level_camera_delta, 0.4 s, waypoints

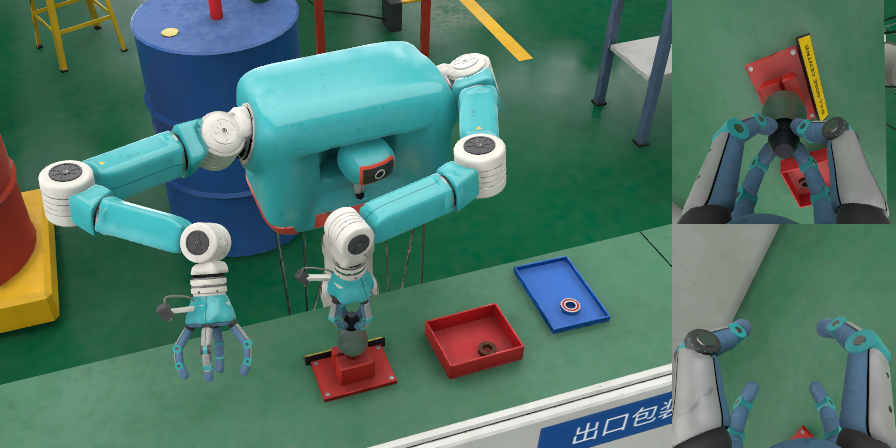R -241 1071 914, 4 75 -66, 2 66 75, 84, tips 0 -49 123, 49 0 123, 0 48 123, -48 0 123. L -11 1143 1092, -1 100 0, -67 -1 74, 23, tips 0 18 122, 18 0 122, 0 -18 122, -19 0 122. Base. Camera 1304, -2 64 77, 100 4 0

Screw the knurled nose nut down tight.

R500500500500500500501t500499500i500500500m500500501r500500500 L501499500499602500485t500470478i460500464m500540465r541500463 B500500500
